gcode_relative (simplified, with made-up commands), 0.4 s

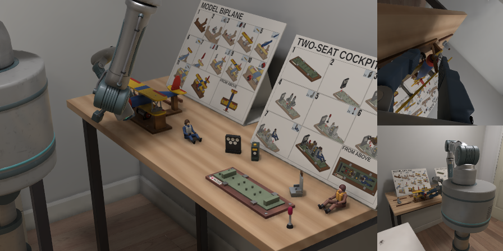R 422 -40 93, 67 65 -37, -6 54 84, 44. Base. Camera -704 -1334 726, 68 62 -39, 66 -75 -4

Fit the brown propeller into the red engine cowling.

G91 G1 X-3.9 Y-11.6 Z-9.0
